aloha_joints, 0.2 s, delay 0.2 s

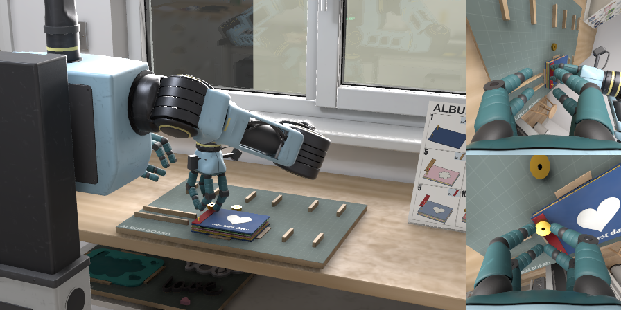R joints 55 43 -69 116 -110 96 7, 383 -126 857, -7 4 -100, -49 -87 0, 19, tips 18 -17 130, 19 17 131, -19 8 127, -19 -7 127. L joints 43 47 -58 112 -88 54 -45, 427 13 916, 3 -78 -62, -3 -62 78, 31, tips 19 23 131, 19 -24 131, -19 -24 131, -19 24 131. Torso joints 685. Base. Camera -1130 -885 1513, 87 40 -30, 41 -91 -1
[0.757, 0.815, -1.011, 1.955, -1.540, 0.943, -0.787, 0.28, 0.019, 0.023, 0.131, 0.019, -0.024, 0.131, -0.019, -0.024, 0.131, -0.019, 0.024, 0.131, 0.952, 0.753, -1.212, 2.030, -1.927, 1.671, 0.117, 0.17, 0.018, -0.017, 0.130, 0.019, 0.017, 0.131, -0.019, 0.008, 0.127, -0.019, -0.007, 0.127, 0.685, 0.000, 0.000, 0.000]

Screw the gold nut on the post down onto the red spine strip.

[0.757, 0.816, -1.011, 1.956, -1.540, 0.942, -0.787, 0.28, 0.019, 0.024, 0.131, 0.019, -0.024, 0.132, -0.019, -0.024, 0.131, -0.019, 0.024, 0.131, 0.849, 0.721, -1.101, 2.034, -2.038, 1.671, 1.153, 0.03, 0.019, -0.009, 0.128, 0.019, 0.004, 0.127, -0.019, 0.006, 0.126, -0.019, -0.005, 0.126, 0.685, 0.000, 0.000, 0.000]
